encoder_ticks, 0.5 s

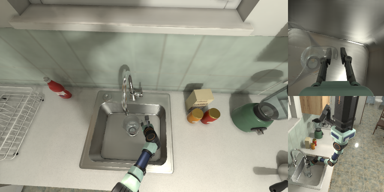R joints -9 8 60 48 -45 -74, 434 196 820, 38 60 -70, 83 -56 -4, 27. Torso joints 518. Base. Camera 248 41 1701, 35 30 -89, 65 -76 0
1943,2136,2728,2599,1532,1206,27,518,0,0,2048

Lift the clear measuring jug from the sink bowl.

1940,2135,2729,2597,1538,1214,0,518,0,0,2048
